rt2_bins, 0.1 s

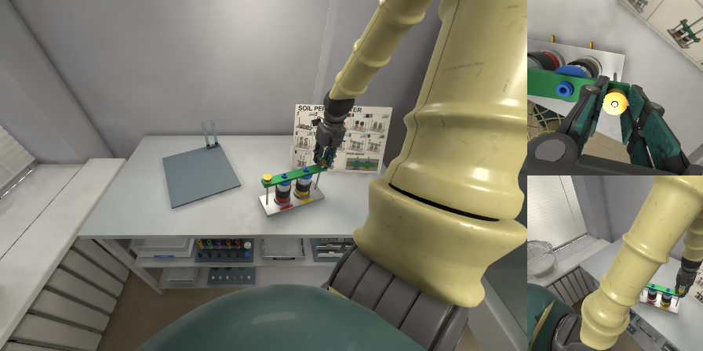R 436 -596 187, 0 0 -100, -42 -91 -1, 27. Head -39 45. Camera 113 -52 705, 55 -44 -71, -63 -78 0

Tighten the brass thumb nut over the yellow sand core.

0 128 128 128 128 129 103 253 128 128
